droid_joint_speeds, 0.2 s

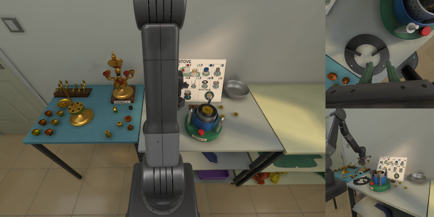R joints -2 35 110 -1 36 45, 437 -55 954, 0 -1 -100, -67 -74 1, 31. Torso joints 535. Base. Head 0 48. Camera -90 0 1575, 67 0 -74, 0 -100 0

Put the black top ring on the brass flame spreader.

[-0.53, 0.23, 0.14, 0.03, -0.36, 0.69, 0.72, 0.000, 0.000, 0.000, 0.00, 0.00, 0.00]
